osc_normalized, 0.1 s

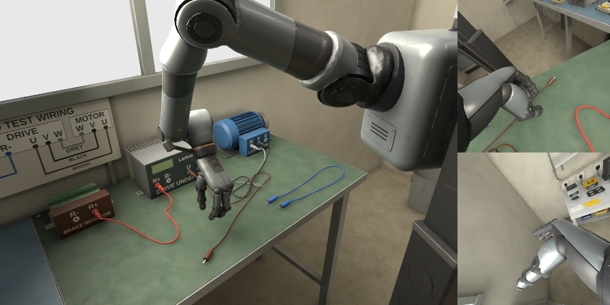R 450 -306 566, 76 52 -39, 42 -85 -32, 96, tips 17 -13 122, 29 106 123, 6 107 125, -18 107 121. L 157 498 80, -2 21 -98, 80 59 11, 27, tips 17 -26 124, 25 -69 125, 6 -69 124, -13 -41 66. Base. Camera -474 518 566, 88 -11 -46, -14 -99 -3

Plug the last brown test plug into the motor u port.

[0.000, 0.000, 0.000, 0.000, 0.000, 0.000, -1.00, 0.000, 0.000, 0.000, 0.000, 0.000, 0.000, 0.000, 0.000, 0.000, 0.000, 0.000, 0.000, -0.099, 0.002, -0.039, -0.055, -0.007, 0.150, 0.44, 0.000, 0.000, 0.000, 0.000, 0.000, 0.000, 0.000, 0.000, 0.000, 0.000, 0.000, 0.000, 0.000, 0.000, 0.000]
